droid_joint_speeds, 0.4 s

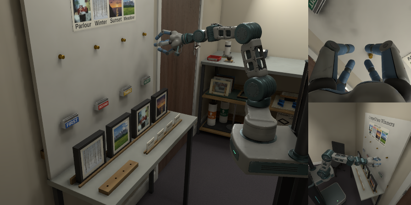R joints 99 -49 16 91 -25 -1 -8, 539 -540 484, 88 -39 -26, 24 -10 97, 44, tips 0 -31 157, 32 0 157, 0 32 158, -32 0 157. Torso joints 589. Camera 447 1151 809, 6 -92 -38, -100 -7 1

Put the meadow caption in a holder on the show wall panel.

[0.00, 0.01, 0.01, -0.01, 0.00, 0.00, 0.00, 0.57, 0.000, -0.045, 0.012, 0.060, 0.000, 0.015, 0.000, 0.044, 0.012, -0.054, 0.000, 0.012, 0.000]
